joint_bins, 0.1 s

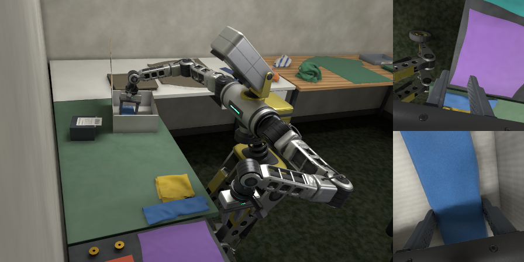R joints 84 80 -96 74 -85 70 -88, 428 -556 32, 13 3 -99, 98 -15 13, 71. L joints 137 94 -123 109 -78 101 -72, 330 423 164, 0 -17 -99, 100 -1 0, 31. Torso joints 357. Base. Camera 790 1038 895, -38 -78 -50, -92 38 11

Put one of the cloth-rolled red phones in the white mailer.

127 125 128 124 129 127 126 151 128 128 128 128 128 128 128 71 128 128 128 128
